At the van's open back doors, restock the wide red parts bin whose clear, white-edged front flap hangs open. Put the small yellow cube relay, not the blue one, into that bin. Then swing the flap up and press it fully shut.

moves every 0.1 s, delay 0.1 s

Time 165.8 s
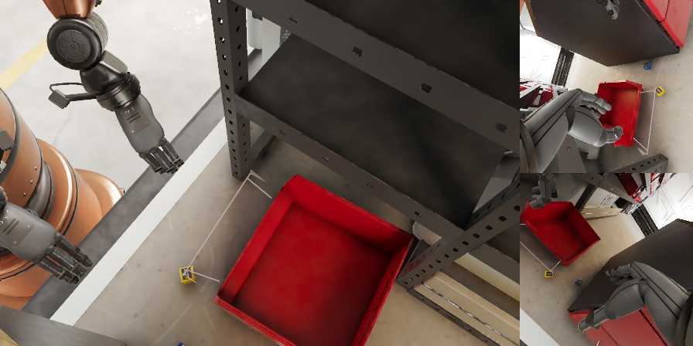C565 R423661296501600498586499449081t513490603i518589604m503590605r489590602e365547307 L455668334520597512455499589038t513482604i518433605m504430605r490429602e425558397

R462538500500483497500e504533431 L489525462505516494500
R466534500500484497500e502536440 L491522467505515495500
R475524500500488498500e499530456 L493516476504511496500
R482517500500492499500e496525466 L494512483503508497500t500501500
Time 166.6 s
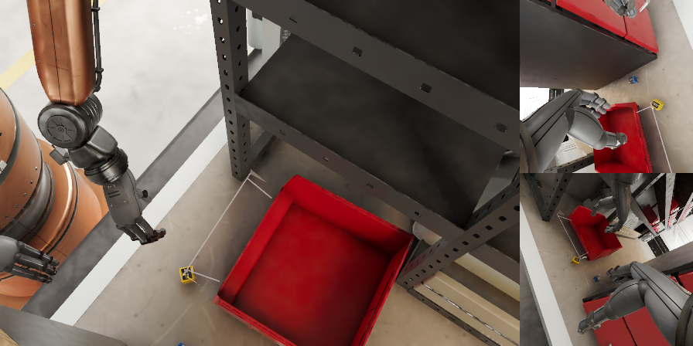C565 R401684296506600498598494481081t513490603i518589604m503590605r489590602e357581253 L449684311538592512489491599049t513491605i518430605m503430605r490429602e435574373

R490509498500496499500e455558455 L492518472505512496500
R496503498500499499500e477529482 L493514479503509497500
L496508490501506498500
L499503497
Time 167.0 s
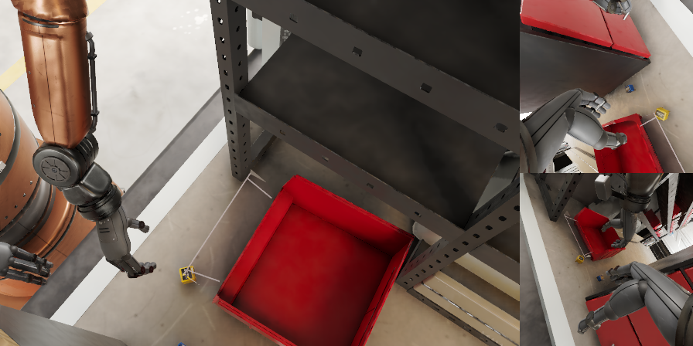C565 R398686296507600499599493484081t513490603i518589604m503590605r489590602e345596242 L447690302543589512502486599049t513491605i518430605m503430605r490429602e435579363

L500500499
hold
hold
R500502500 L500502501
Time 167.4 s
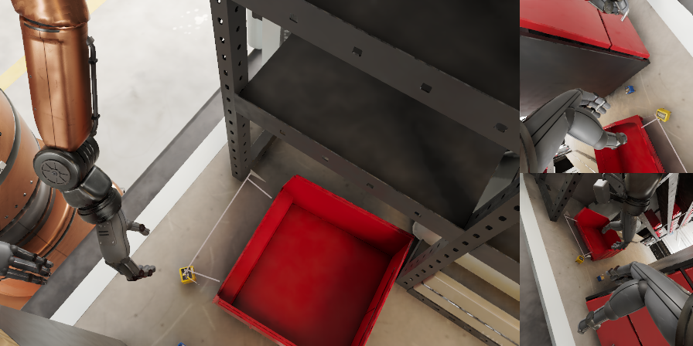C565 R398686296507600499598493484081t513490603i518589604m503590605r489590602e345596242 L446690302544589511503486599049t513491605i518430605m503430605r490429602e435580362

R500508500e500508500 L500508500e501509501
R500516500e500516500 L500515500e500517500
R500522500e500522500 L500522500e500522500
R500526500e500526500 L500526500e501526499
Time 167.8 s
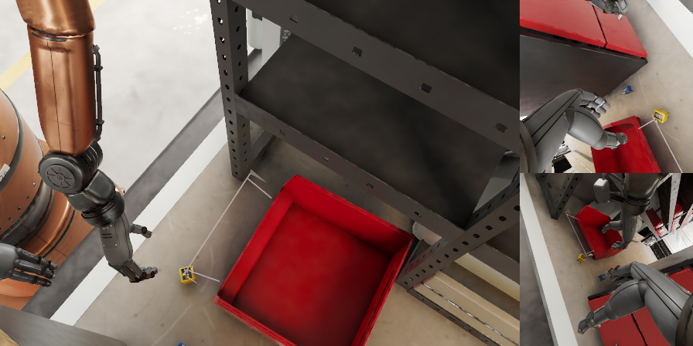C565 R398693296507600499599493484081t513490603i518589604m503590605r489590602e345603242 L447696302544589511503486599049t513491605i518430605m503430605r490429602e435586362

R500525500e500526500 L499526500e501526499
R500523500e500523500 L500523500e500524500
R500522500e500522500 L500521500e500522500
R500522500e500523500 L500521500e500522500
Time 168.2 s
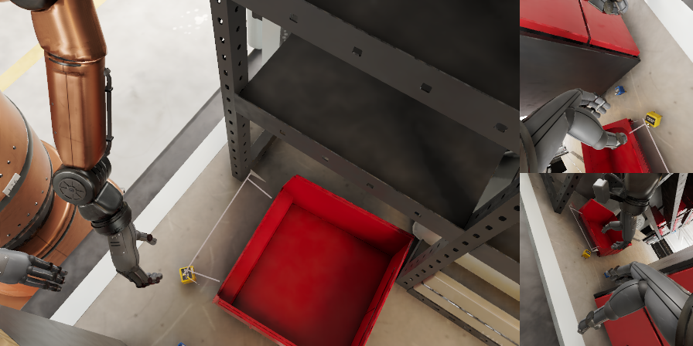C565 R398704296507600499598493484081t513490603i518589604m503590605r489590602e345614242 L447707302544589511503486599049t513491605i518430605m503430605r490429602e435597362

R500521500e500521500 L500521500e500521500
R500519500e500520500 L500520500e500521500
R500519501e500520500 L500519501e500520500
R499517501e500517500 L499517500e499517500
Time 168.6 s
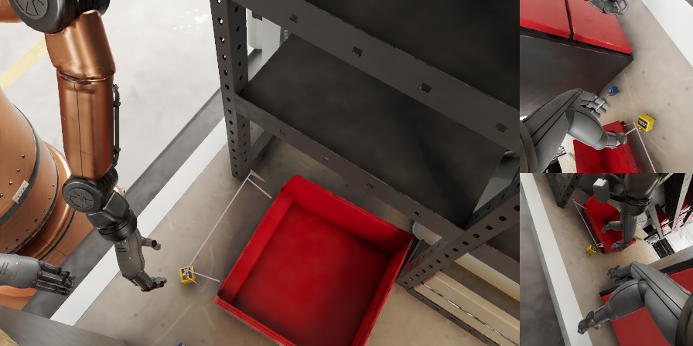C565 R398711296507600499598493484081t513490603i518589604m503590605r489590602e345620242 L447715302544589511503486599049t513491605i518430605m503430605r490429602e435604362

R500511500e499510501 L500511500e498512501
R500503500 Le498504501
hold
hold
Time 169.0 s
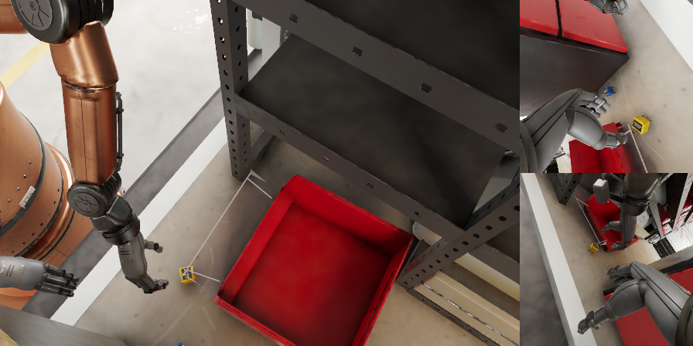C565 R398715296507600499598493484081t513490603i518589604m503590605r489590602e345625242 L447719302544589511503487599049t513491605i518430605m503430605r490429602e435609363

hold
hold
L503511499500498500500
L506522498501497500500
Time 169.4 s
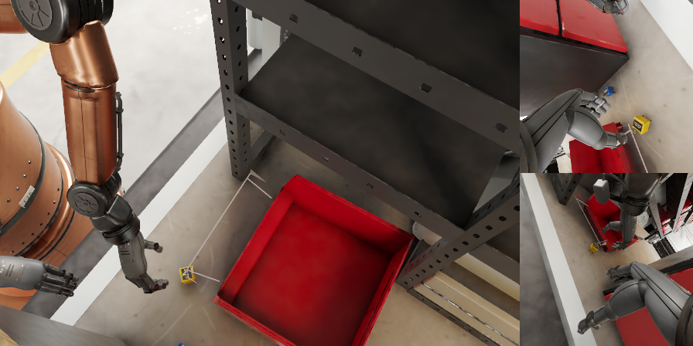C565 R398715296507600499598493484081t513490603i518589604m503590605r489590602e345625242 L447721302544589511502486599049t513491605i518430605m503430605r490429602e435610362

L510531498501497500500
L512534498500497499500e509535497
L514534502
L514531504
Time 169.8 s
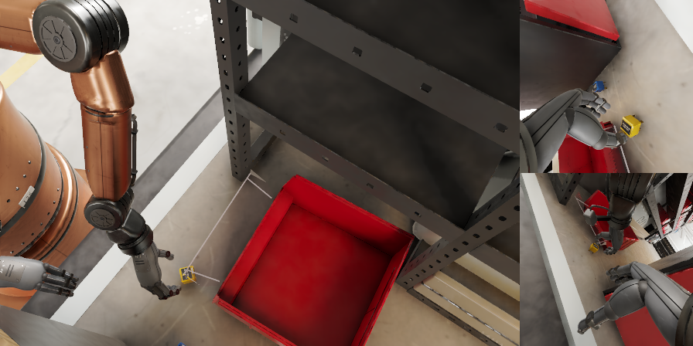C565 R398715296507600499598493484081t513490603i518589604m503590605r489590602e345625242 L452735301544589514498486599049t513491605i518430605m503430605r490429602e438624360

L512525504
L509519503
L505510502
L502503501
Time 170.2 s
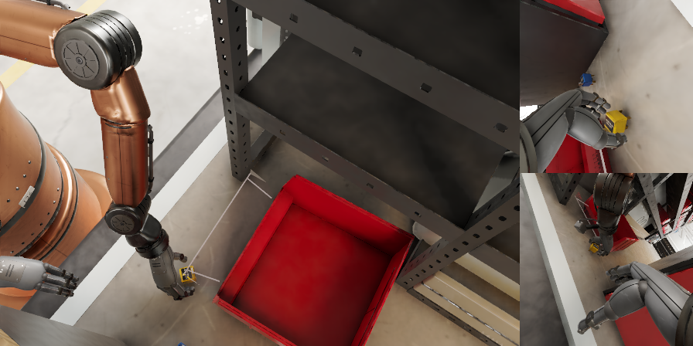C565 R398715296507600499598493484081t513490603i518589604m503590605r489590602e345625242 L456743303544589514498486599049t513491605i518430605m503430605r490429602e440631361

hold
hold
L502503500t500495500i500505500m500505500r500505500
L503506500
L502505500t500495500i500505500m500505500r500505500
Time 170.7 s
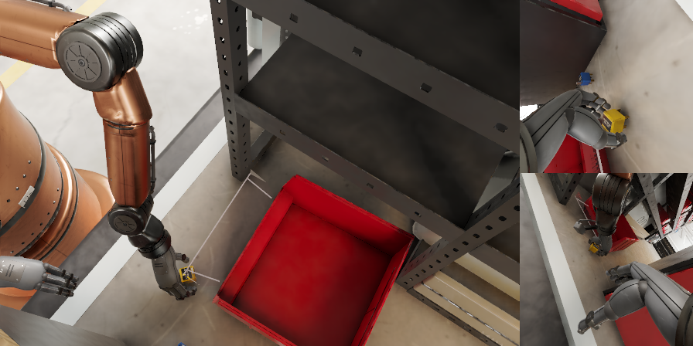C565 R398715296507600499598493484081t513490603i518589604m503590605r489590602e345625242 L457744303544589514498486599045t513490605i518432605m504432605r490431602e440632361

Lt500496500i500505500m500505500r500505500
L500500500t500496500i500505500m500505500r500505500
Lt500496500i500505500m500505500r500505500
Lt500496500i500505500m500505500r500505500
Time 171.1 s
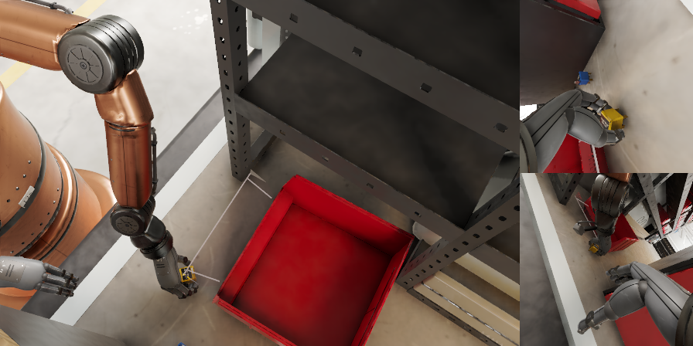C565 R398715296507600499598493484081t513490603i518589604m503590605r489590602e345625242 L457745303544589514498486599034t513485605i518438605m504438605r490437602e440634361

Lt500496500i500505500m500505500r500505500
Lt500501500i500503500m500505500r500505500
Rt515507502i501506498m500503500 Lt500501500i500499500m500505500r500505500
Rt540533497i502517491m500513497r499506498 Li500499500m500505500r500505500
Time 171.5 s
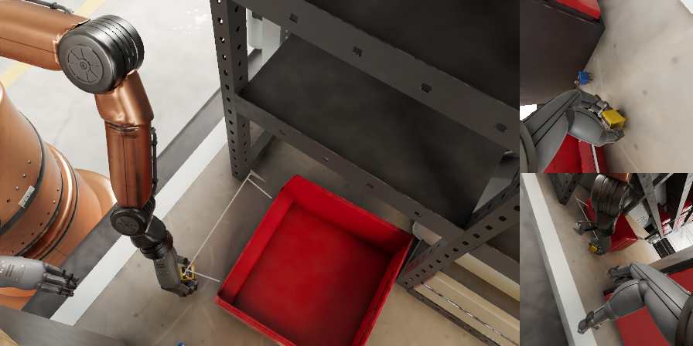C565 R398715296507600499598493484081t513490603i518589604m503590605r489590602e345625242 L457745303544589514498486599029t513484605i518441606m504444605r490443602e440634361

Rt550559483i503524485m500527490r498518492 Lm500506500r500505500
Rt534576466i504526479m500528488r497522488 Lt500494499i500504499m500501499
Rt502570462m500525484r497523484 Lt500492499
Rt485545473m500514490 Lt500491499i500505499r500502500
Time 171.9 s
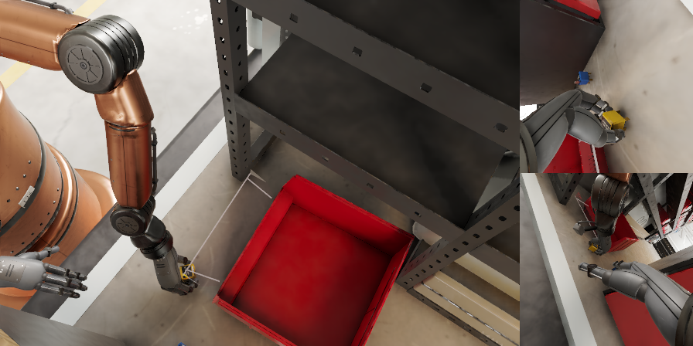C565 R398715296507600499598493484042t567564575i522616587m503621593r487612591e345625242 L457745303544589514498486599028t513484605i518442605m503445606r490448602e440634361

Rm500508492r498509492 Lt500494499i500503500m500502499
Rt491507497r499505495
Rt494503499 L498500500t500492498i500505499m500503499r500502499
Rt495503500m501500500 L491498502500500501500t500485497i500508498m500505499r500503499
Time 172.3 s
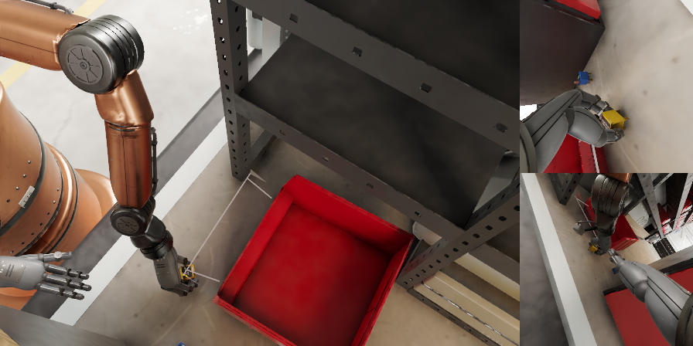C565 R398715296507600499598493484025t551585564i522618585m503627588r485621583e345625242 L457745303544589514498486599027t513484605i518442605m503445605r490449603e440634361

Rm501499500 L482496504t501481495i500510497m500506498
Rt498501499 L477494505
Rt499501499 L476492504e501496504
Rm500505494 L480485503r501503499e500489504
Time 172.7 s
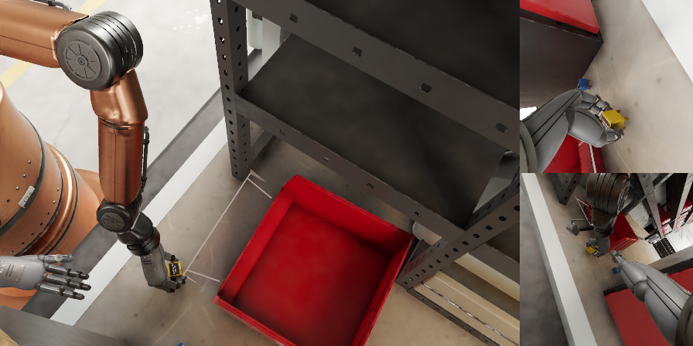C565 R398715296507600499598493484021t546587563i522618585m504624592r485622582e345625242 L449743304543589514498486599025t513482604i518443605m503446605r489449602e440632361

L485476503t500482496i499510498
L492463502500499500500
L501453500500497500500
L512452499500496500500
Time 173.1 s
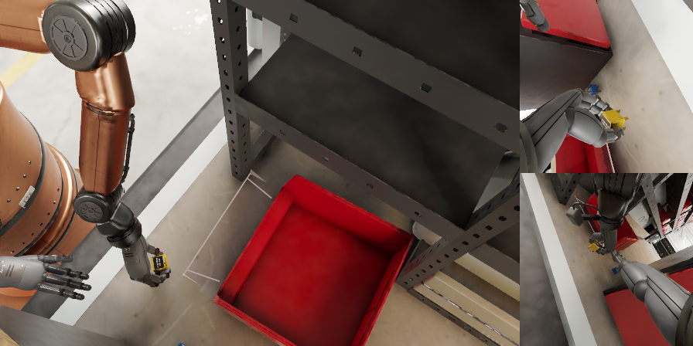C565 R398715296507600499598493484022t546587563i522618585m504626589r485622582e345625242 L445728305543589514496486599025t513483604i517443606m503446605r490449602e438617363

Rm500499500 L522457499500496500500
L535471500500496500500e493476507
Rm500503496 L546485500500496500500e498492505
L552495500500496500500e501502499
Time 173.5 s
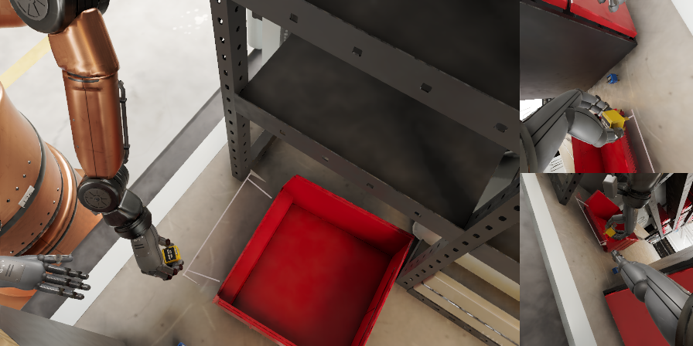C565 R398715296507600499598493484021t546587563i522618585m504624592r485622582e345625242 L459715305542589517490486599025t513483604i517443606m503446605r490449602e434606365

L553498499500496500500e501506494
L553499499500497500500
L552501500500497500500
Rm500499500 L552504499500496500500
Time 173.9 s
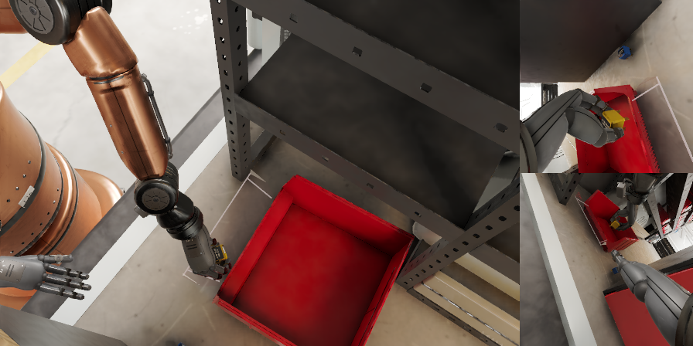C565 R398715296507600499598493484022t546587563i522618585m504626589r485622582e345625242 L482715305541589519485486598025t513483604i517443606m503446605r490449602e435610360

Rm500502497 L549510499500496500500
Rm500503496 L541522499500496499500
L533534499500496499500
L525542500500496499500
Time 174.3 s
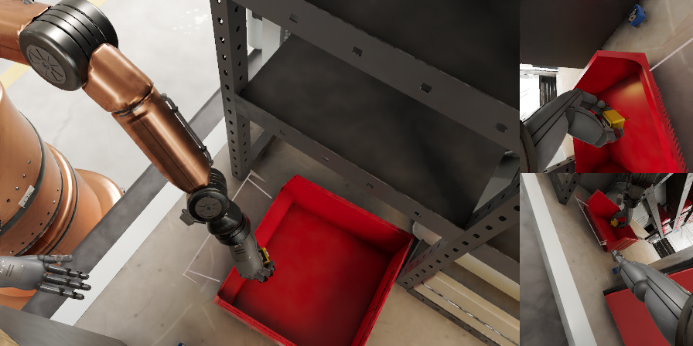C565 R398715296507600499598493484022t546587563i522618584m504626589r485622582e345625242 L500725304539589522479486597025t513483604i517443606m503446605r490449602e435625351

L517544500499497499500
L509537500
Rm500499500 L504528500
Rm500503496 L501518500t499482496i500510497r500503499
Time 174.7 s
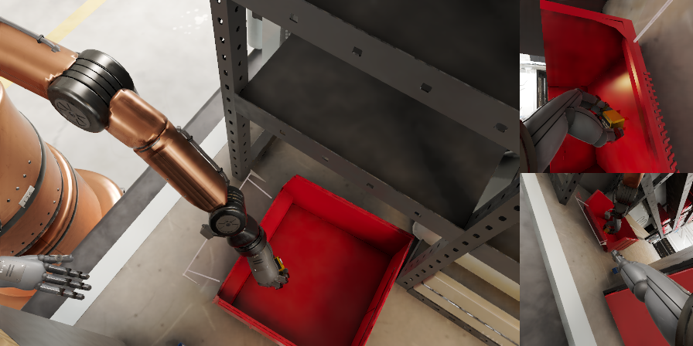C565 R398715296507600499598493484022t546587563i522618584m504626589r485622582e345625242 L505740304539589522476486596025t513483604i517443606m503446605r490449602e435641349

L499513500
L500506500
hold
hold
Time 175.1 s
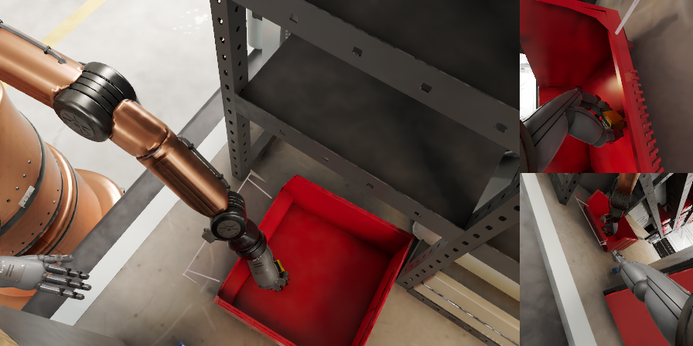C565 R398715296507600499598493484023t546587563i522618584m504626589r485622582e345625242 L505744304539589522476486596026t512483605i518444605m503446605r490449602e434648349

Rm500499500
Rm500502497 Lt500486497i500507498m501504499
Lt500495499i500502499m500501499r500501500
Lt500501500i500499500m500499500r500499500
Lt500503500i500497500m500497500r500497500
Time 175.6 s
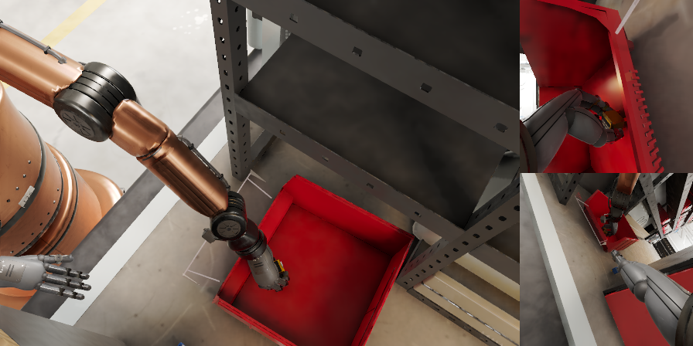C565 R398715296507600499598493484022t546587563i522618584m504626590r485622582e345625242 L505744304540589522476487596027t512484605i518443605m503446605r490449603e434648349

Lt500505500i500495500m500495500r500495500
Lt500509500i500489500m500487500r500487500
Lt500505500i500491500m500489500r500489500
Lt500501500i500495500r500489499
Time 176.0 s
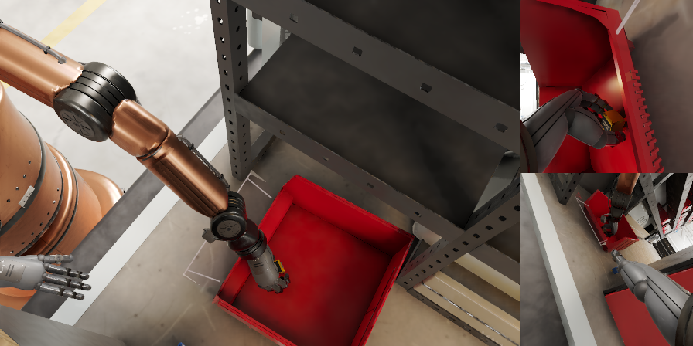C565 R398715296507600499598493484022t546587563i522618584m504626590r485622582e345625242 L505744304540589522476487596041t512490605i518435605m503437605r490440603e434648349

hold
hold
Lt500499500
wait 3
R501501501 L500498500
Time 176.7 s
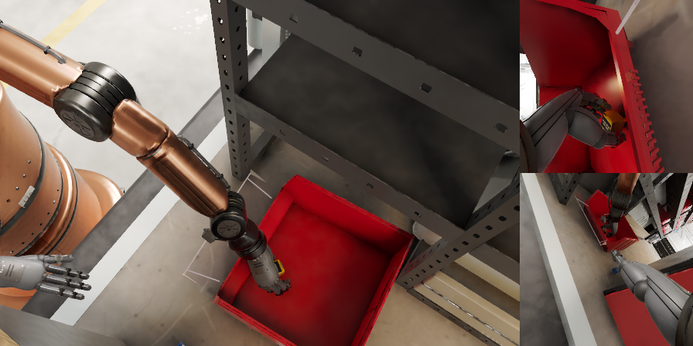C565 R398715296507600499598493484022t546587563i522618584m504626590r485622582e345625242 L505744304540589522476487596044t512489605i518433605m503432605r489432602e434648349

R509504506 L500488501500503501500
R519509512500502500500 L499475501499507502500
R530514518500503500500 L498461500497511503500
R538518523500504500500 L495452497497515504500e507460516
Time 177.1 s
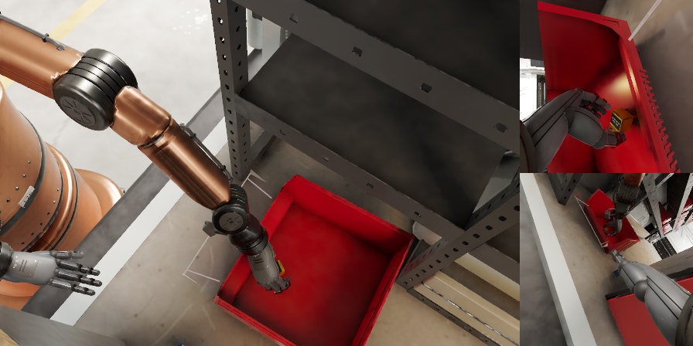C565 R406719300506600499598493482022t546587563i522618584m504626590r485622582e353631245 L504735304539591517486488598044t512489605i518433605m503432605r489432602e437639354

R542520526500504499500 L489450490497516504500e502460510
R542521526500504499500 L481453483496517505500e498464505
R541523526500504500500 L475459478496517505500e495469502
R539525526500504500500 L471465474496516504500e495475500
